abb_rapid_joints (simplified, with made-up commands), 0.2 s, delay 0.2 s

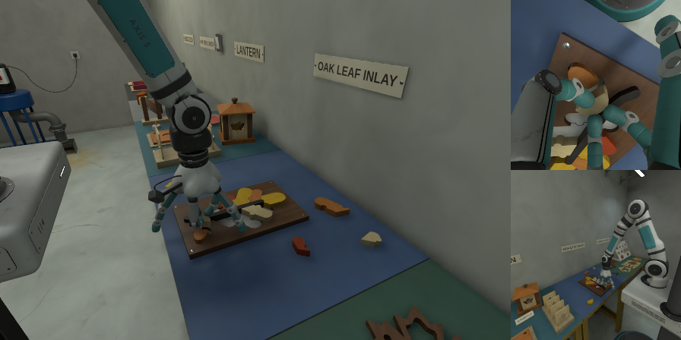R joints -6 18 137 2 25 -62, 414 39 43, 0 1 -100, 41 91 2, 18, tips 0 -16 133, 94 -31 142, 10 13 133, -12 14 133, -94 -30 143. Torso joints 706. Base. Camera 330 -461 439, 35 80 -48, 92 -40 -1
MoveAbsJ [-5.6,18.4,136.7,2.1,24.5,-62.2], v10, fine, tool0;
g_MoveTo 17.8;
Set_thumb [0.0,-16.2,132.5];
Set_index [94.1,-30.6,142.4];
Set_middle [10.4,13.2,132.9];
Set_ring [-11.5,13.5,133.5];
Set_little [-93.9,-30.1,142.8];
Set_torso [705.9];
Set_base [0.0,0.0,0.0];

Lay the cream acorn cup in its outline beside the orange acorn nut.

MoveAbsJ [-4.9,20.1,137.4,4.0,21.2,-63.8], v50, fine, tool0;
g_MoveTo 2.7;
Set_thumb [0.0,-12.9,130.1];
Set_index [94.5,-30.6,142.1];
Set_middle [7.4,11.2,129.9];
Set_ring [-8.2,10.4,130.8];
Set_little [-93.6,-29.9,142.9];
Set_base [0.0,0.1,0.0];
